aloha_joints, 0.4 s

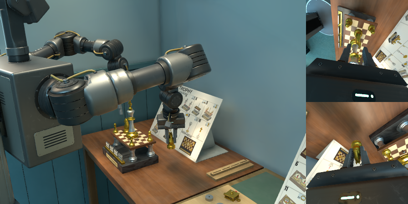R joints 101 20 -119 95 -52 3 116, 577 -131 118, 14 16 -98, -75 66 0, 20. L joints 103 21 -102 97 -70 17 64, 527 104 212, -5 -21 -98, 97 -24 0, 35. Torso joints 735. Base. Camera -320 -974 674, 66 69 -30, 71 -70 -4
[1.804, 0.375, -1.782, 1.695, -1.221, 0.301, 1.115, 0.32, 1.762, 0.348, -2.084, 1.652, -0.912, 0.048, 2.030, 0.18, 0.735, 0.000, 0.000, 0.000]

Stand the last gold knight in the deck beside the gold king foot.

[1.806, 0.374, -1.781, 1.692, -1.223, 0.304, 1.114, 0.32, 1.919, 0.286, -2.026, 1.758, -0.957, 0.172, 2.017, 0.00, 0.734, 0.000, 0.000, 0.000]
